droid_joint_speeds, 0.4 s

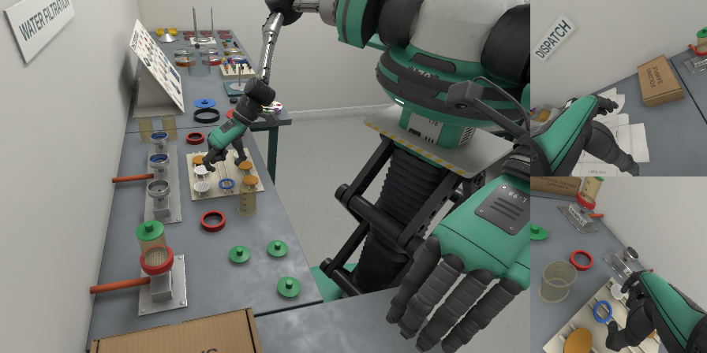R joints 15 88 -50 130 19 -47 78, 373 -317 68, 2 -1 -100, 100 -10 2, 36, tips 15 12 111, 15 82 113, 6 43 74, -10 40 66, -21 39 60. L joints 102 82 -93 130 66 -69 52, 439 270 287, 1 0 -100, -100 0 -1, 96, tips 15 12 123, 21 -106 124, 4 -106 125, -13 -107 122, -28 -104 102. Torso joints 326. Camera 714 330 585, -48 -64 -60, -82 57 3

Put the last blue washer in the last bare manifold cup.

[0.00, 0.01, 0.00, 0.00, 0.00, 0.01, -0.01, 0.62, 0.000, -0.004, 0.002, 0.000, 0.003, 0.002, 0.000, 0.000, 0.000, 0.000, 0.000, 0.000, 0.000, 0.000, 0.000, 0.00, 0.00, 0.00, 0.00, 0.00, 0.00, 0.00, 0.00, 0.000, 0.000, 0.000, 0.000, 0.000, 0.000, 0.000, 0.000, 0.000, 0.000, 0.000, 0.000, 0.000, 0.000, 0.000, 0.000]
